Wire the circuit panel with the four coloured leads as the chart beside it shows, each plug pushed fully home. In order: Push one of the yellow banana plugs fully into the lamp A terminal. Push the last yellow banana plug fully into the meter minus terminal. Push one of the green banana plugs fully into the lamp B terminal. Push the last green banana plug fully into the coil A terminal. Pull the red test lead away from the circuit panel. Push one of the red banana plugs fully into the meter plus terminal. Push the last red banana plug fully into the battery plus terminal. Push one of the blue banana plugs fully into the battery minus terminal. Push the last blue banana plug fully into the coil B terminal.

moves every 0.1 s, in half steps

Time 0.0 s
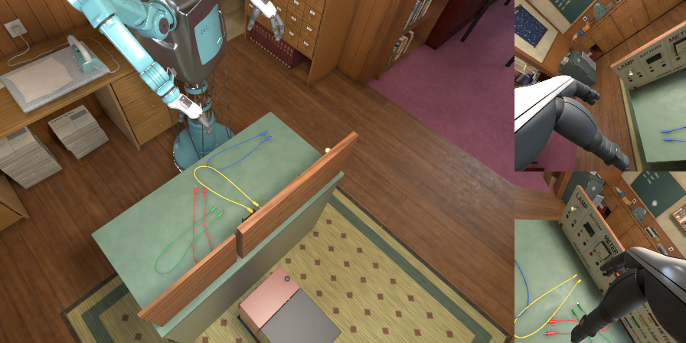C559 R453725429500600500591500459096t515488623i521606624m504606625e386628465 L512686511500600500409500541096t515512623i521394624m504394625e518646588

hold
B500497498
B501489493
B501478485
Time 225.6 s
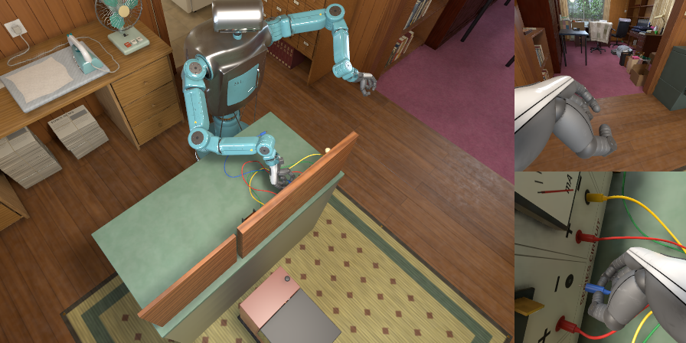C559 R550798413587548492453577456001t517535606i519556609m506545563e453773448 L653785538552571453432501426015t517474607i517432608m506457575e600732610

hold
R508502493503498505500i501494497
R514502484509498508500
R518502481
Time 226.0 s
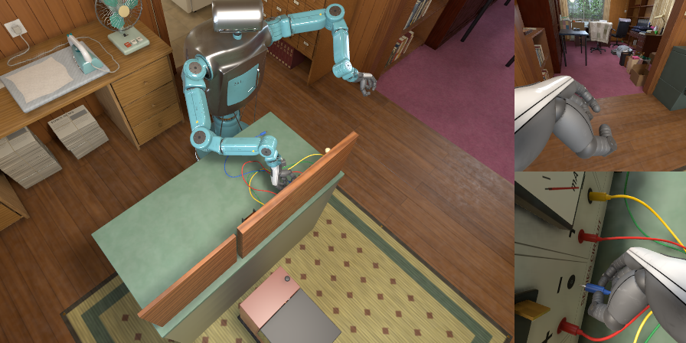C559 R551799412586551494451577458001t517535606i518556608m506545563e456771448 L653785538552571453432501426015t517474607i517432608m506457575e600732610

R516500483503500503500
R513500486
R508500491
R505500495
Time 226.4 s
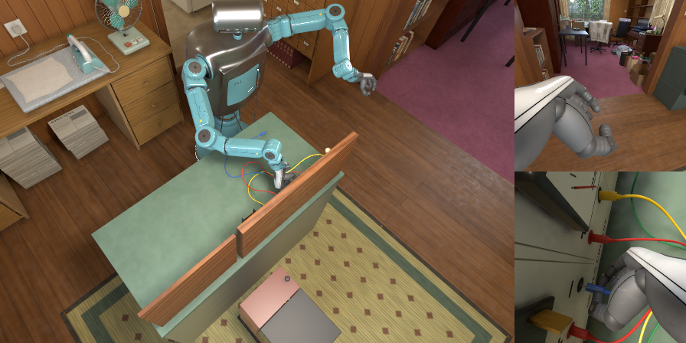C559 R554799409585552495450577459001t516535606i518556608m506545563e460770449 L653785538552571453432501426015t517474607i517432608m506457575e600732610

hold
Rt502506498i502493496
Rt502507497i502492495
Rt502509496i502489494
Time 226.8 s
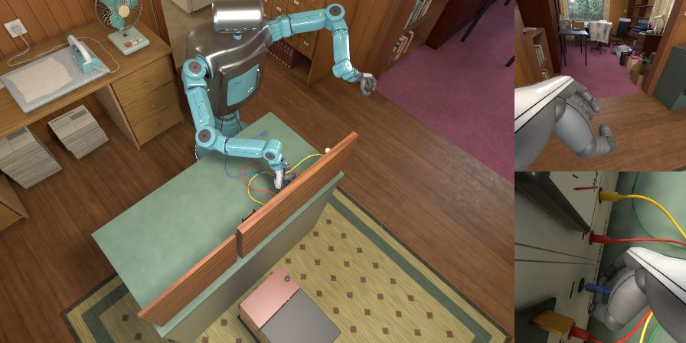C559 R554799409585552494450577459001t517535606i519556608m506545563e460770449 L653785538552571453432501426015t517474607i517432608m506457575e600732610

R502498498t503515492i503485490m500500501
R505498497t504519489i504481486
R508498493i504481487
R510498492
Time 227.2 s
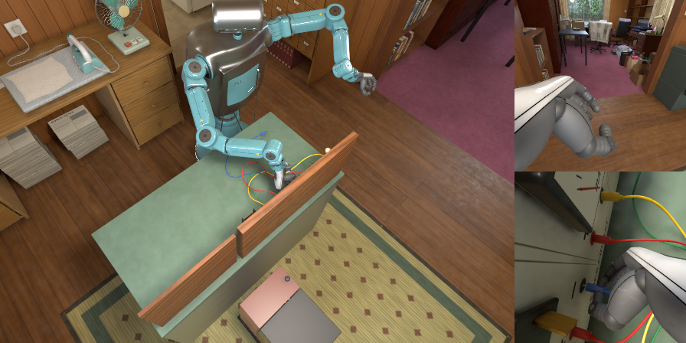C559 R555799408585552495450577459001t517535606i518556608m506545563e461769449 L653785538552571453432501426015t517474607i517432608m506457575e600732610

R510498492502502502500t503519489m500500499
R512496490502504502500
R514496491502504502500
R514496491502502502500
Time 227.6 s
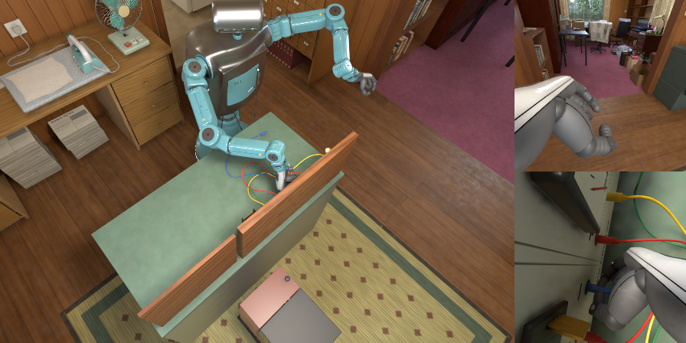C559 R556799407584554493448576462000t516536605i519557609m506545563e465768449 L653785538552571453432501426015t517474607i517432608m506457575e600732610

R512496490502502500500
R512496490
hold
hold
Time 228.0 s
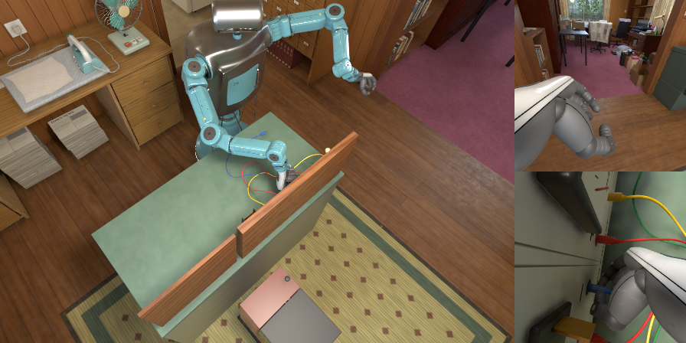C559 R556799407583555493447576463000t514536605i519557609m506545562e466767450 L653784539552571453432501426015t517474607i517432608m506457575e600732610

R504498499
R497500503
R497500505
hold
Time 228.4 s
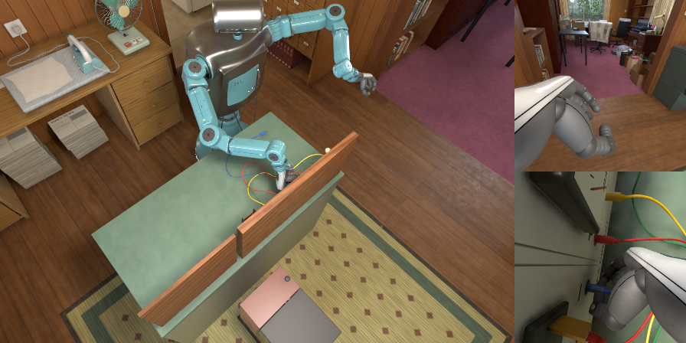C559 R556799407584554493447576463000t516536605i519557609m506545562e465768449 L653785538552571453432501426015t517474607i517432608m506457575e601732610

Rt504517491i504482488
Rt504519489i504481486
Rt503514492i503485490
Rt501505497i501494497
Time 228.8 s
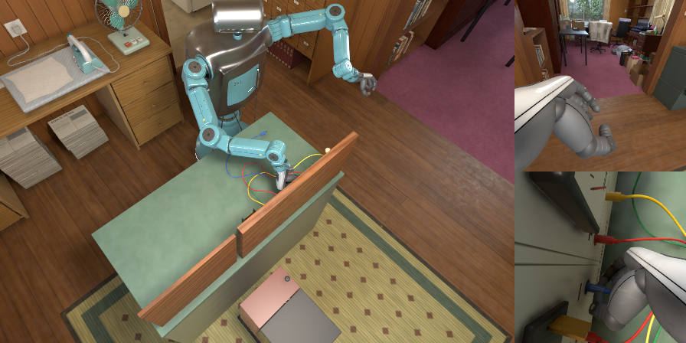C559 R556799407584554493447576463000t516536606i519557609m506545562e465768449 L653785538552571453432501426015t517474607i517432608m506457575e600732610

Rt500499500i500501500
Rt500499500
Rt500498500i500502500
Rt500497500i500502499
Rt500494500i500506499m500499502
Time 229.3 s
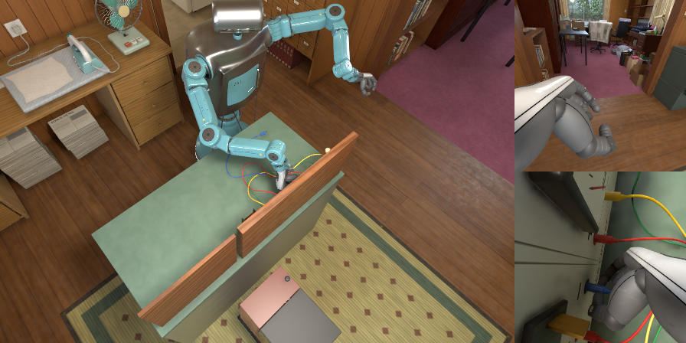C559 R556799408584554493447576463004t516533606i518560609m506545562e464768449 L653785538552571453432501426015t517474607i517432608m506457575e600732610

Rt500492500i499511498m500499506
Rt501495500i499508499
Rt501498501i499503500m500500506
Rm500500506
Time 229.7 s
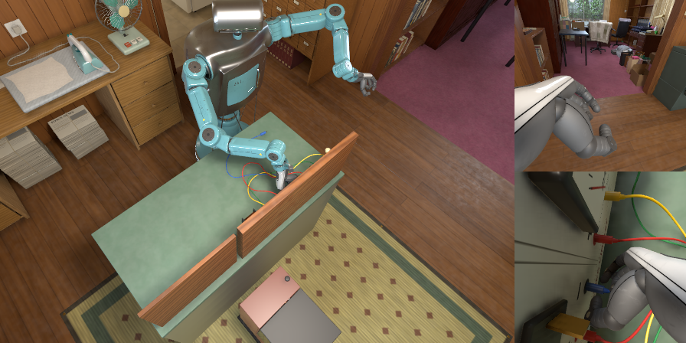C559 R556799408584554493447576463015t517526606i517569608m506544568e464768449 L653785538552571453432501426015t517474607i517432608m506457575e600732610

Rm500500507
Rm500500506
R496498501m500500505
R489492504
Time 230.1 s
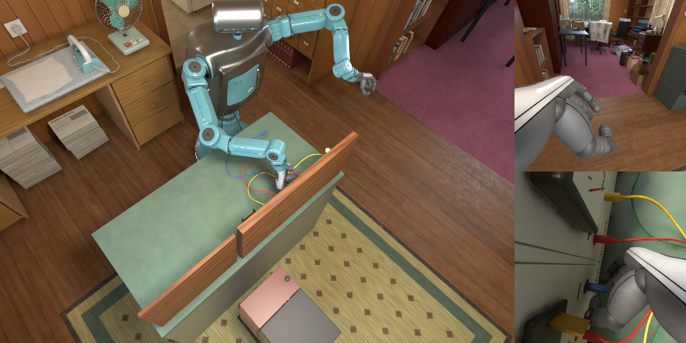C559 R555798408584554493447576463014t517526607i517568608m506543575e464768449 L653785539552571453432501426015t517474607i517432608m506457575e600732610

R468482516
R449466528498502500500e441500481
R432458541498504498500m500500499e424500482
R426456550498504498500m500500498e423500486
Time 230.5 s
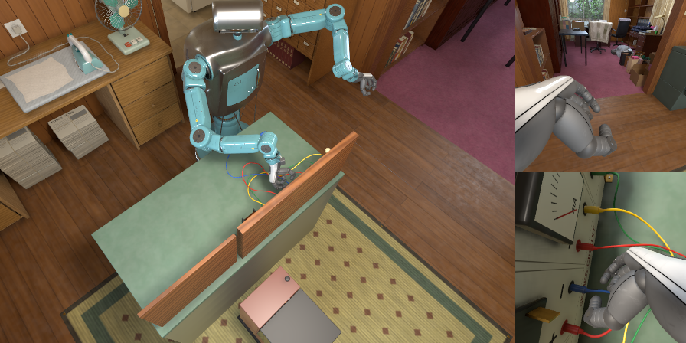C559 R545792413584554491447576463014t517526607i517568608m506543577e453768446 L653785538552571453432501426015t517474607i517432608m506457575e600733610

R430460552498504498500e430498491
R441468547498504500500m500500498
R460478532498502500500
R480488518
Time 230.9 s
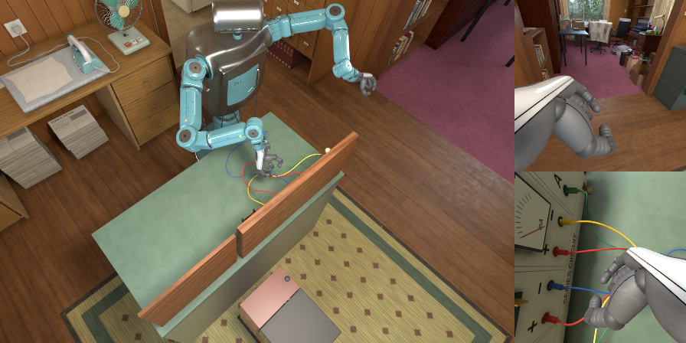C559 R533785422584553488447576463014t517526607i517568608m506543574e441768445 L653785539552571453432501426015t517474607i517432608m506457575e600732610

R492496507
R498498502
hold
hold
B500499500
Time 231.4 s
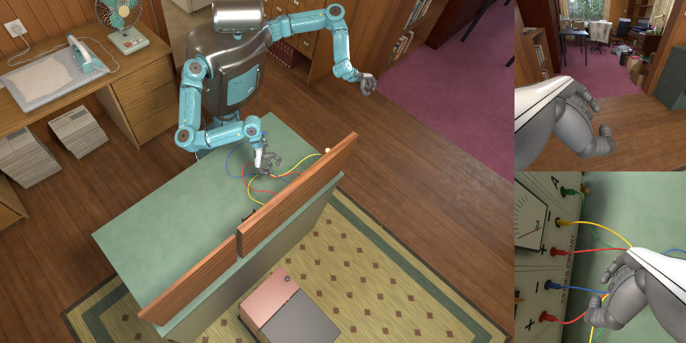C559 R532785423584553488447576463014t517526607i517568608m506543574e440768445 L653785538552571453432501426015t517474607i517432608m506457575e600732610

B500492500
B500479500
B501465501
B501454501
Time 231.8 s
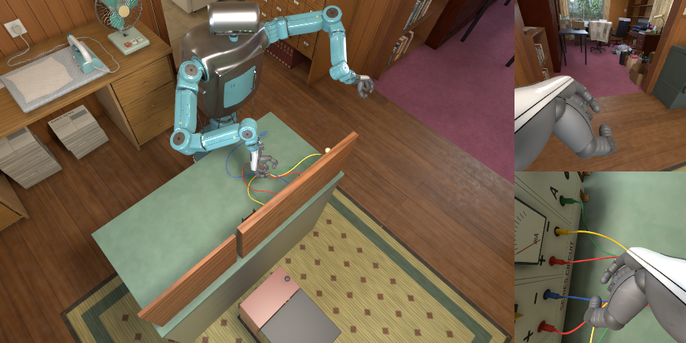C559 R526785418584553488447576463014t517526607i517568608m506543574e434768439 L647785533552571453432501426015t517474607i517432608m506457575e594732605

B501446500
B501442500
B501442501
B500446501
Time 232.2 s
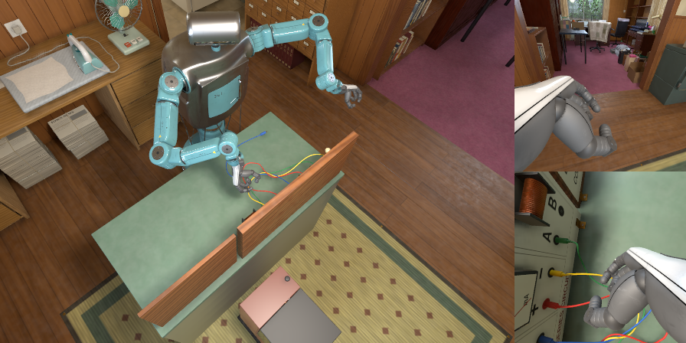C559 R508785400584553488447576463014t517526607i517568608m506543574e416768421 L629785515552571453433501426015t517474607i517432608m506457575e576732587

B500454501
B501465501
B501477500
hold
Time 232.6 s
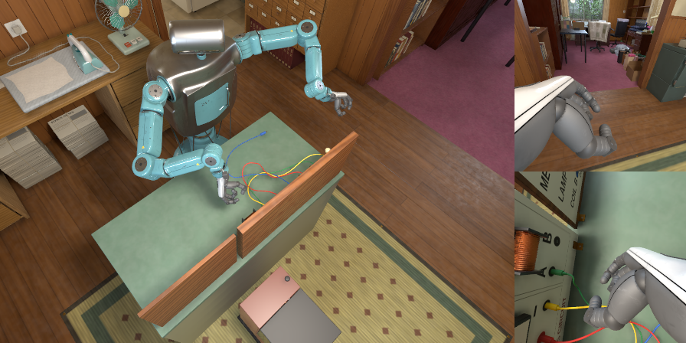C559 R496785388584553488447576463014t517526607i517568608m506543574e405768409 L617785504553571453433501426015t517474607i517432608m506457575e564732576

hold
hold
hold
hold
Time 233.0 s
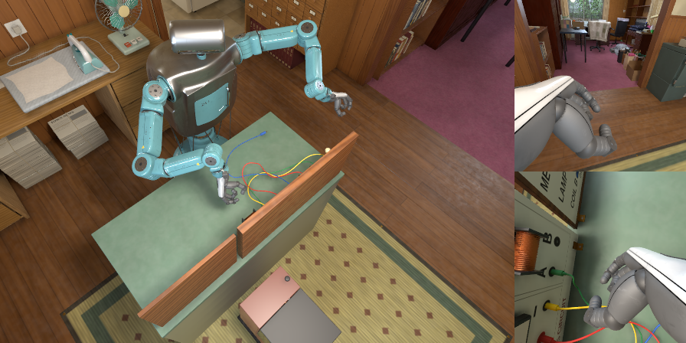C559 R497785388584553488447576463014t517526607i517568608m506543574e405768410 L618785504552571453433501426015t517474607i517432608m506457575e564732576

hold
hold
hold
hold
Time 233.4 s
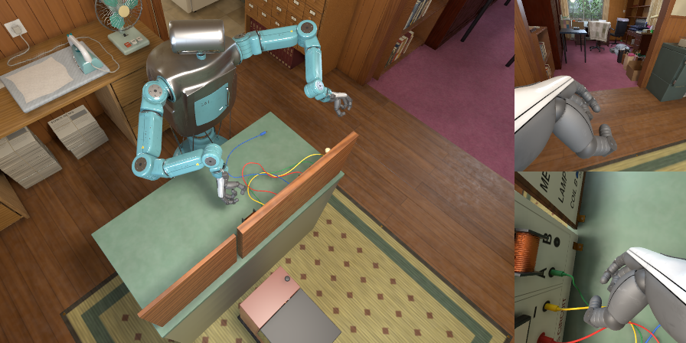C559 R497785388584553488447576463014t517526607i517568608m506543574e405768409 L617785504552571453433501426015t517474607i517432608m506457575e564732576

R501502506500498502500
R503504517497494503500
R506508538493484505500
R508512557490474508500
